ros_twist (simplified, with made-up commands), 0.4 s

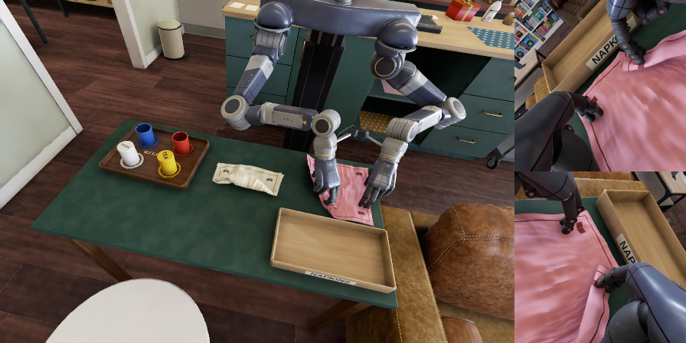R 478 61 31, -17 -10 -98, 83 52 -20, 86, tips 15 -4 125, 24 97 126, 7 97 125, -10 40 66, -21 39 59. L 454 219 14, 1 0 -100, -98 21 -1, 85, tips 15 4 124, 24 -97 126, 6 -97 125, -10 -40 66, -21 -39 60. Base. Camera 997 -114 670, -64 -6 -77, -18 98 8

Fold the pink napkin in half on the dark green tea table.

right_twist: {linear: {x: 0.001, y: 0.006, z: -0.016}, angular: {x: 0.00, y: 0.00, z: 0.00}}
right_gripper: {position: 0.086}
right_thumb: {thumb_x: 0.000, thumb_y: 0.000, thumb_z: 0.000}
right_index: {index_x: 0.000, index_y: 0.002, index_z: -0.002}
right_middle: {middle_x: 0.000, middle_y: 0.000, middle_z: 0.000}
right_ring: {ring_x: 0.000, ring_y: 0.000, ring_z: 0.000}
right_little: {little_x: 0.000, little_y: 0.000, little_z: 0.000}
left_twist: {linear: {x: 0.000, y: -0.001, z: -0.003}, angular: {x: 0.00, y: 0.00, z: 0.00}}
left_gripper: {position: 0.086}
left_thumb: {thumb_x: 0.000, thumb_y: 0.000, thumb_z: 0.000}
left_index: {index_x: 0.000, index_y: 0.000, index_z: 0.000}
left_middle: {middle_x: 0.000, middle_y: 0.000, middle_z: 0.000}
left_ring: {ring_x: 0.000, ring_y: 0.000, ring_z: 0.000}
left_little: {little_x: 0.000, little_y: 0.000, little_z: 0.000}
cmd_vel: {linear: {x: 0.000, y: 0.000}, angular: {z: 0.000}}
